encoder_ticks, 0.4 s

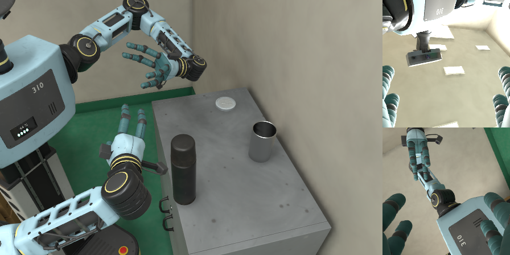R joints 74 18 -54 73 141 -93 142, 410 44 394, -66 72 -23, -22 -48 -85, 88, tips 19 -54 133, 19 51 134, -19 51 134, -19 -51 134. L joints 42 99 -61 115 19 102 -2, 274 266 403, -35 -85 40, 85 -47 -23, 112, tips 19 66 131, 19 -66 131, -19 -66 131, -19 66 131. Torso joints 807. Camera 819 -330 913, -38 62 -69, 85 52 0
2890,2249,1432,2875,3656,986,3666,88,19,-54,133,19,51,134,-19,51,134,-19,-51,134,2531,3177,1352,3352,2269,3210,2029,112,19,66,131,19,-66,131,-19,-66,131,-19,66,131,807

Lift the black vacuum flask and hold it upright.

3027,2148,1335,2710,3593,891,3810,95,19,-56,132,19,56,132,-19,56,132,-19,-56,132,2365,3085,1191,3440,2506,3143,2080,112,19,66,131,19,-66,131,-19,-66,131,-19,66,131,807
